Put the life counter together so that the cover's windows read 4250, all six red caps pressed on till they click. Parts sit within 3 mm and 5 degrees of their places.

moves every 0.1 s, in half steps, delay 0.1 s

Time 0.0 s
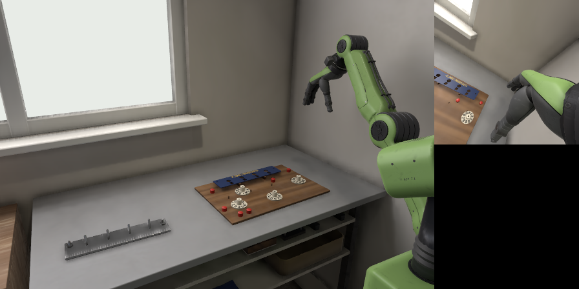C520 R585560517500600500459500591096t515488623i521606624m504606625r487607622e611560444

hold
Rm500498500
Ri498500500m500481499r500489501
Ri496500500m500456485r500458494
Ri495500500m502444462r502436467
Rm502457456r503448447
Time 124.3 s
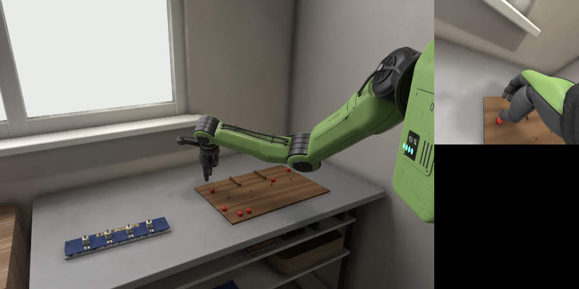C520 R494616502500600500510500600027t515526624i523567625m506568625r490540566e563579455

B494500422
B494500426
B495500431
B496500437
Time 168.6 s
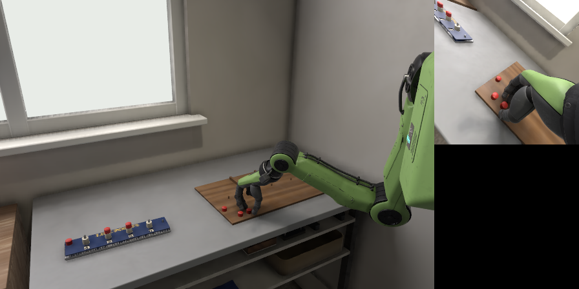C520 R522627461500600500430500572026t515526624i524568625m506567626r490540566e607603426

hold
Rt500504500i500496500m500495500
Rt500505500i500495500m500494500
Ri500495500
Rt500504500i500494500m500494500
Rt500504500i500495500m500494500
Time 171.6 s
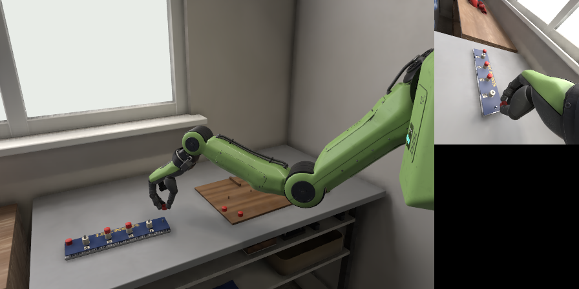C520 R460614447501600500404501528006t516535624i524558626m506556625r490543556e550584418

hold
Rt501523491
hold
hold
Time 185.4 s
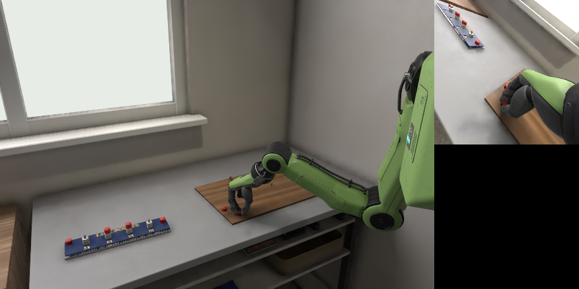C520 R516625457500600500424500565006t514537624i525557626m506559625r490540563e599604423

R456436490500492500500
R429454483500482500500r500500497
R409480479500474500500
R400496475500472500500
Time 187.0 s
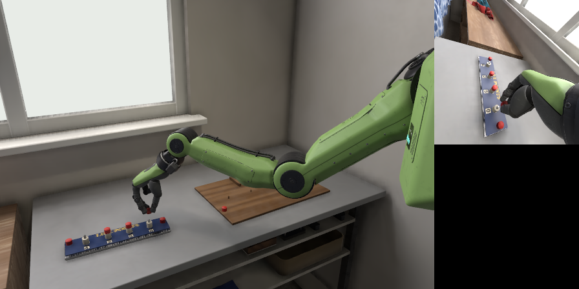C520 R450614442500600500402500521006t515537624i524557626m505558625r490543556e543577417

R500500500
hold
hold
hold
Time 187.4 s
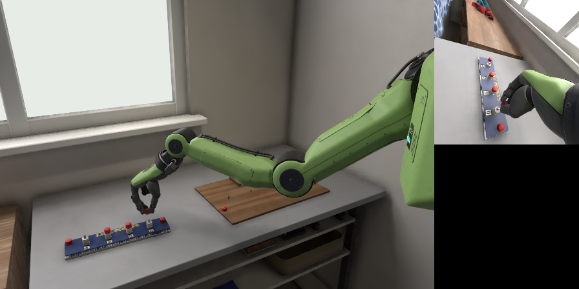C520 R450615442500600500402500522006t515537624i523558626m505558625r490543556e543577417

hold
R503504499500498500500
R503510499
R501518498
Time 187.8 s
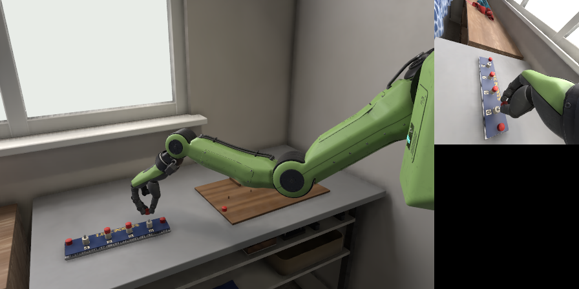C520 R450615442500600500402500521006t515537624i523558626m505558625r490543556e543577417

R500524500500500500500
R500526500t503525489
R500522500
R500514500
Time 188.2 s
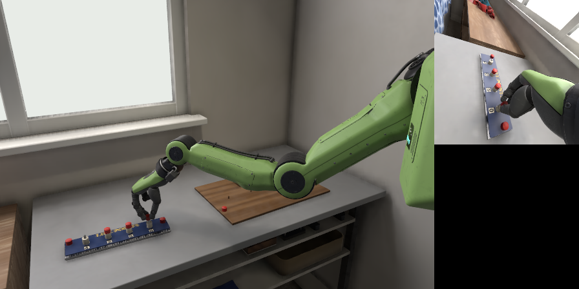C520 R450620442500600500402500521006t515537624i523557626m505558625r490543556e543578417

hold
R502510501
hold
R503508499
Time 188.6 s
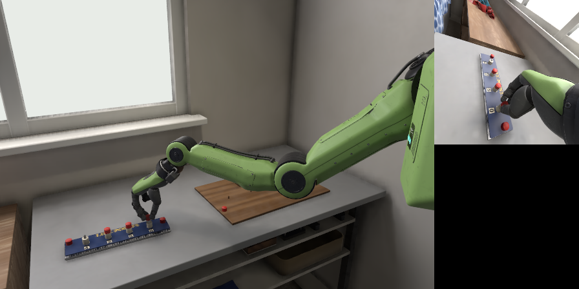C520 R450620442499600500402499521006t514536624i523557626m505558625r490543556e543578417

R502500501
R502492501
R503492499
hold
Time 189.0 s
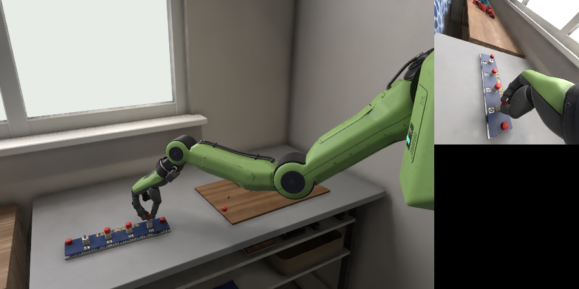C520 R450619442500600500402500521006t514536624i523557626m505558625r490543556e543578417

R503508499
R500516500
R500516500
hold
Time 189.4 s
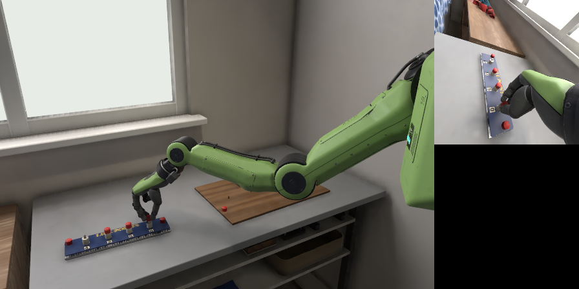C520 R450621442500600500402500521006t514536624i523557626m505558625r490543556e544579417

hold
hold
R502506501
R500512500
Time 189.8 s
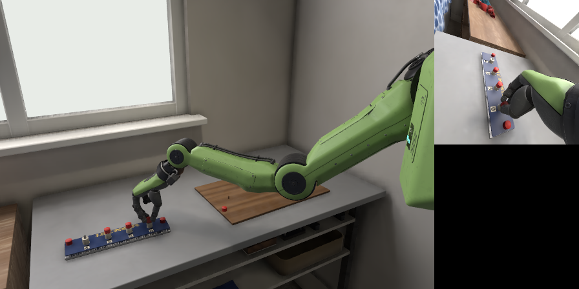C520 R450621442500600500402500521006t514536624i523557626m505558625r490543556e544579417

R500516500
R502520501
R502520501
hold
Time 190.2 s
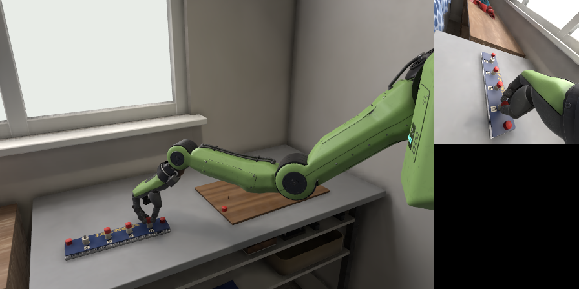C520 R450622442499600501402499521006t514536624i523557626m505557624r490543556e544579417

R502512501
R502506501t503526490m500490496
hold
hold
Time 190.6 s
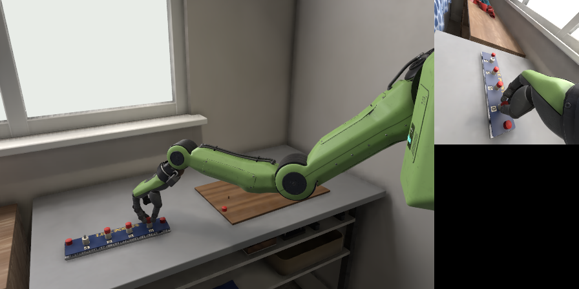C520 R450622442499600500402499521006t514536624i523557626m505558625r490543556e544579416

hold
R501506503t501513495i499492497m500494497
R501504503t500499500i500499500m500499500
R501502503t500498500i500501500m500501500
R502496501t500497500i499503500m500503500
R507472503t500497500i499503500m500504500
R517450507500502500500t500493500i500508499m500508500r500499502
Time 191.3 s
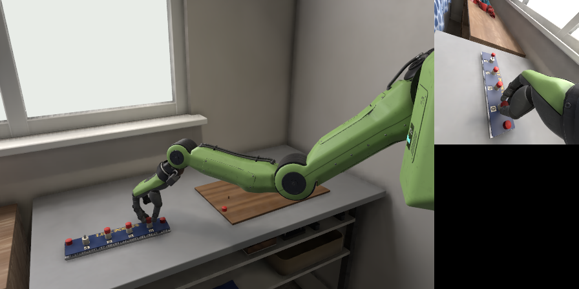C520 R450621442500600500402500521011t514534625i523559626m505560625r490543556e544579417

R545456521500508500500t501492500i500508499m501509500r500499505
R577480533500516500500t501494500i501506499m501505500r500499505
R594498540500520500500r500499506
R595502542500522500500r500499505
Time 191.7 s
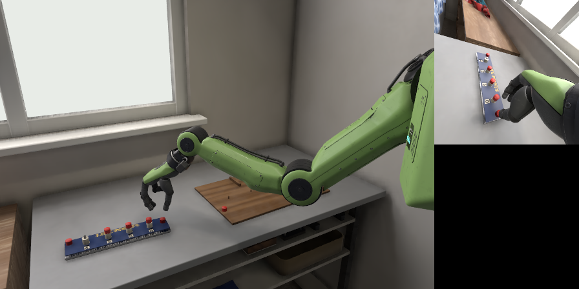C520 R462614447499600500404499529028t515526625i523568625m506568625r490542560e554588418

R595506542499524497500r500499505
R595506542499526497500
R597506543498528499500
R597506543500530500500
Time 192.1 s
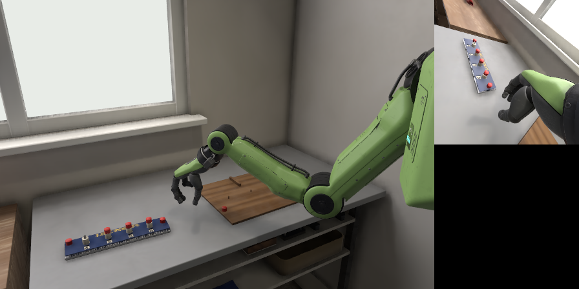C520 R479614454500600500410500543028t515525625i524568625m506568625r490540566e565594421

R593506542500530500500
R586504539499530497500
R567504531499524497500
R545502521501516498500
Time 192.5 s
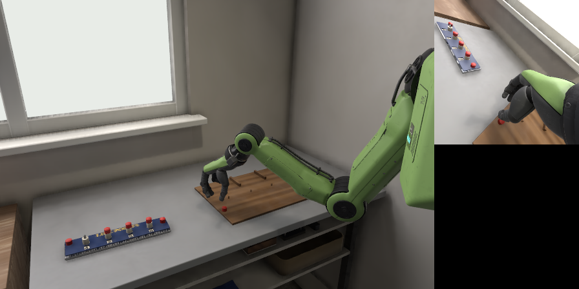C520 R501615464500600500423500564028t515525625i524568625m506568625r490540566e584600428

R524502510500508500500
R509500504500504500500
hold
hold
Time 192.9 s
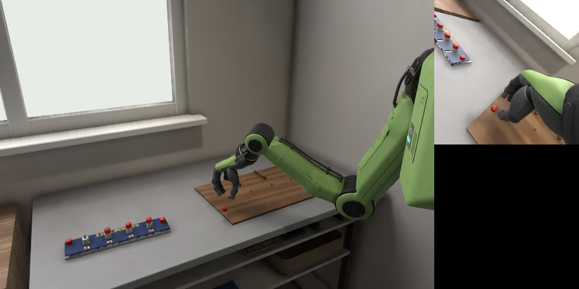C520 R505616466500600500427500568028t515525625i524568625m506568625r490540566e587600429

hold
R496516500500498500500
R492532499500496500500
R491542496500494500500
R493544497500494500500
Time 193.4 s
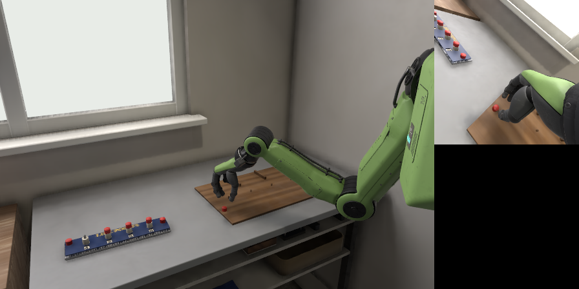C520 R504620466500600500425500567028t515525625i524568625m506568625r490540566e587601427

R496536498
R498524499500498500500
R500512500
hold
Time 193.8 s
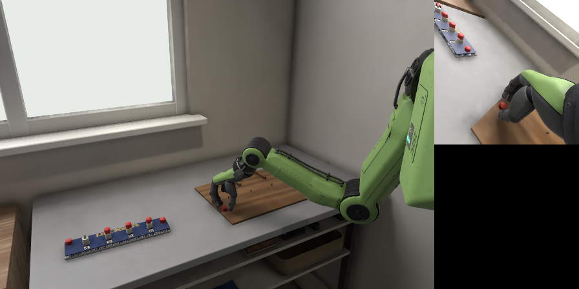C520 R503627465500600500424500565028t515525625i524568625m506568625r490540566e588601426

hold
R501500498
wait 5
Rt500506499i500496500m500496500
hold
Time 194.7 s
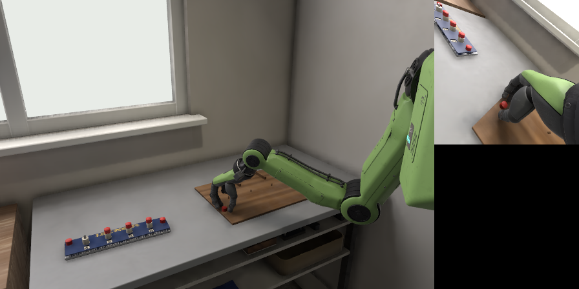C520 R504627465500600500424500565028t515525625i524568625m506568625r490540566e588602426

Rt500506500i500496500m500496500
Ri500496500m500496500
Rt500503500i500496500m500496500
Rt500504500i500496500m500496500
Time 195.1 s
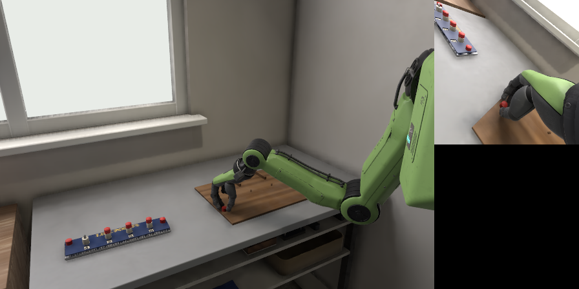C520 R504627465500600500424500565016t515531624i524563625m506562625r490540566e588602426

Rt500504500i500496500m500496500
Rt500504500i500496500m500496500
Rt500499500i500501500m500495500
Rt501506498i499498499m500498499
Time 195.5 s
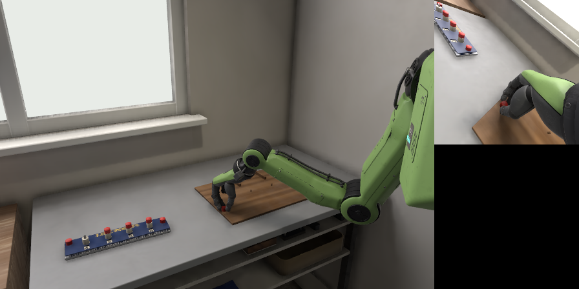C520 R504627465500600500424500565010t515534625i524559626m506558625r490540566e588602426

Rt502516495i499493498m500495497r500500498
Rt502520493i498491497m500494496r500500497
R498488499
R498468499500502500500i498490496m499492496r500500497
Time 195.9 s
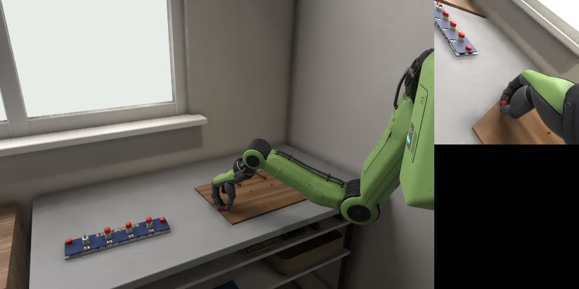C520 R504627465500600500424500565007t515536624i524559625m506558625r490540564e588602426

R491446501i498489496r500500497
R480434502500500500500t501518493
R461446505500496500500r500500497
R441476505500492500500t502519493i498489496
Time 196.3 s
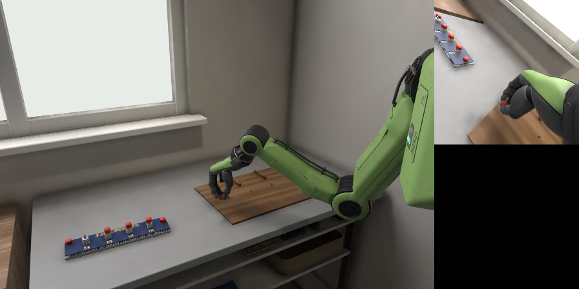C520 R499615466500600500424500565006t515537624i524559625m505557624r490540560e581599429

R439498507500490500500m500491496r500501497
R452504506500492500500i498488496
R472502504500494500500t503522491i498487495m500490495r500501498
R489500500t503523490r500501498
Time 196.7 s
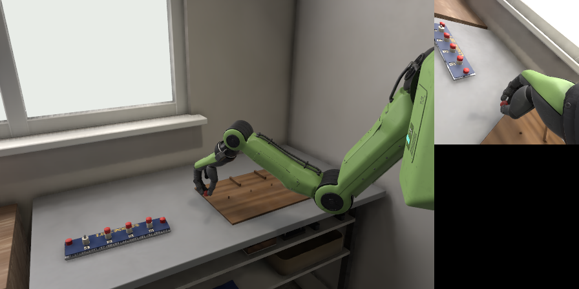C520 R489615467501600500420501560006t515537624i524559625m506557624r490541557e572595429

Ri497487495
R500500500m500489495r500501499
hold
B503500504
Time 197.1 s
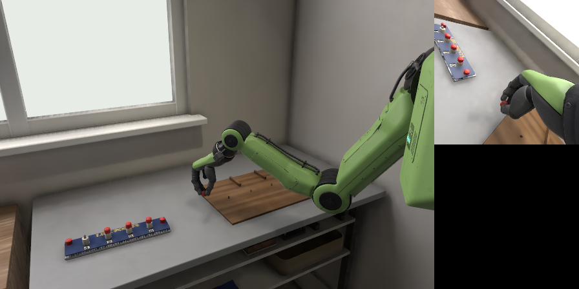C520 R489615467500600500420500560006t515537624i524559625m506558625r490543556e572595428

B513500516
B528501534
R493504501 B541502552
R489506500 B551503564
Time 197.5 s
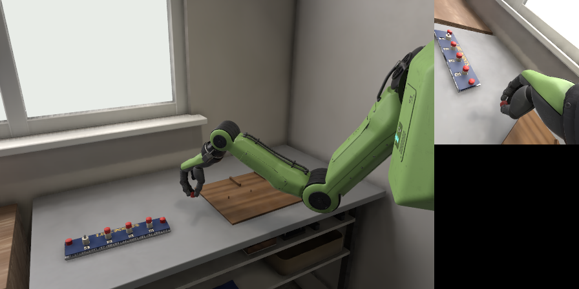C520 R471614460500600500415500553006t515537624i524559625m507558625r490543556e556595429

B556504569
B557504571
B552504565
B545503555
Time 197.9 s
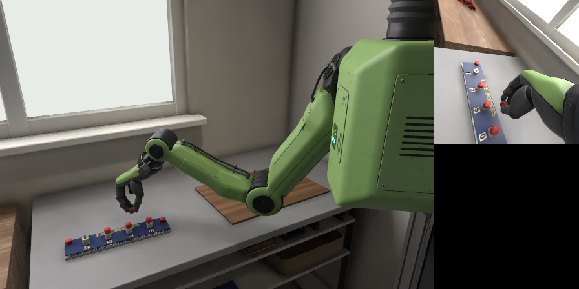C520 R429615438501600500406501535006t515537624i524559625m507558625r490543556e520595425

B534502540
B520501523
R506496501
R507496503
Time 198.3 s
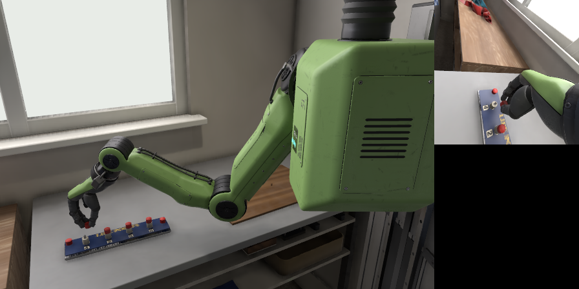C520 R414615427501600500404501527006t515537624i524559625m507558625r490543556e505595421

hold
hold
Rt504523491i497486495
hold
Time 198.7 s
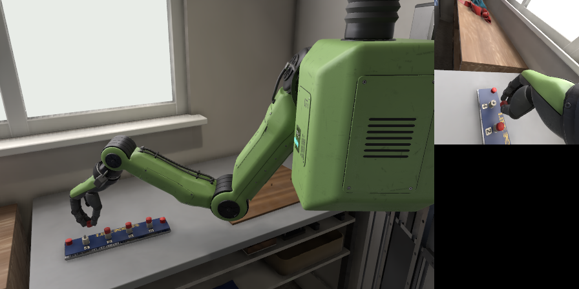C520 R415615428500600500404500527006t515537624i524559625m507558625r490543556e506595422

hold
hold
hold
hold
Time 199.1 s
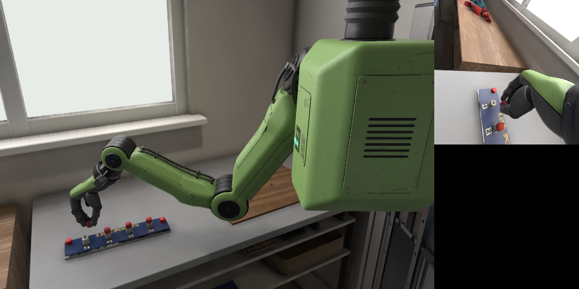C520 R415615428500600500404500527006t515537624i523559626m507557625r490543556e506595422

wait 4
R499500502500500500500
hold
hold
hold
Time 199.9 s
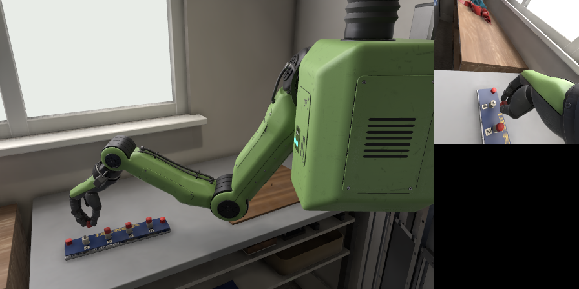C520 R415615428500600500404500527006t515537624i523559626m507557625r490543556e506595422

R492498492500496500500
R485498485500494500500
R484498482500494500500
R487500484499494502500
hold
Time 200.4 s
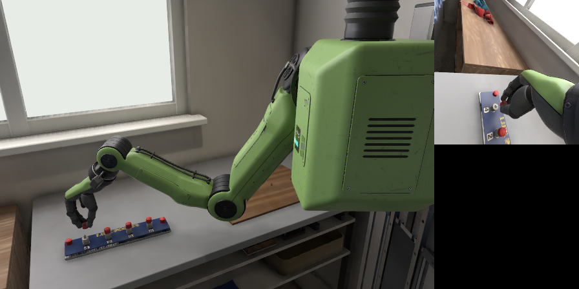C520 R412615426500600500403500524006t515537624i523559626m507557625r490543556e504594419

R497500497
hold
hold
hold
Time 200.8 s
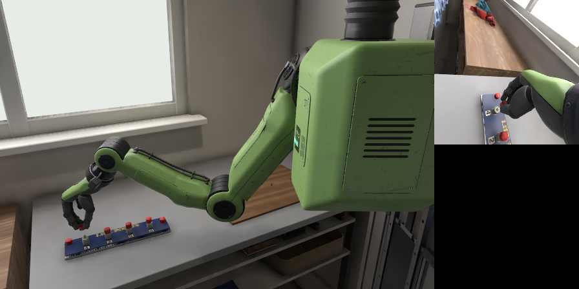C520 R411615425500600500403500523006t515537624i523559626m507557625r490543556e503594419

hold
hold
R503504499
R504510500501500498500t502523491i498485494
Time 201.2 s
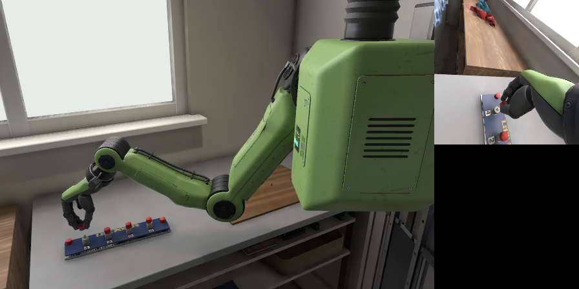C520 R412615425500600500403500523006t515537624i523559626m507557625r490543556e503594419

R504518500
R502522501
R500524500500500500500
R500522500
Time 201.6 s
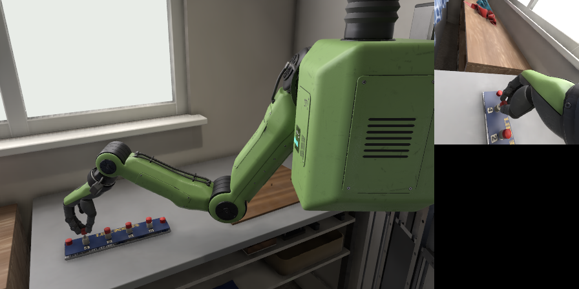C520 R412618425500600500403500523006t515536624i525558625m507557625r490543556e505595419

R501514498
hold
R500500500
hold
R500502500
R500506500
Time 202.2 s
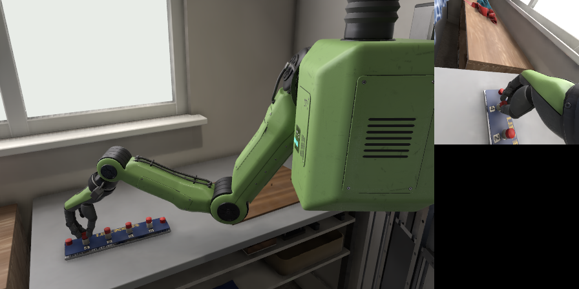C520 R412621425500600500403500523006t515536624i525558625m507557625r490543556e506595419

R500512500
R500516500
R500518500t504523490m499490495
R500518500501498498500
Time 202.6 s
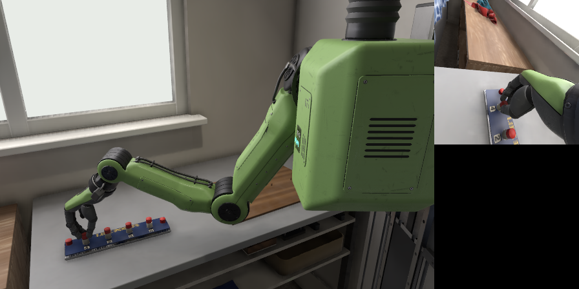C520 R412622425500600500403500523006t514536624i525557625m507557624r490543556e506596419

hold
R502510501
R502504501
hold
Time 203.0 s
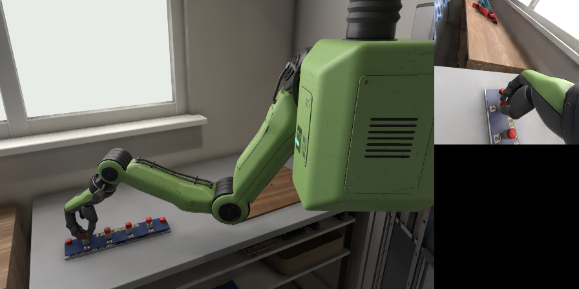C520 R412622425500600500402500522006t514536624i525557625m506557624r490543556e506596419

Rt505524491m499491496
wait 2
R500504500t503512496i498493498m500495498
R500502500t500500499i500499500m501500500
R499500502t500498500i500501500m500502500
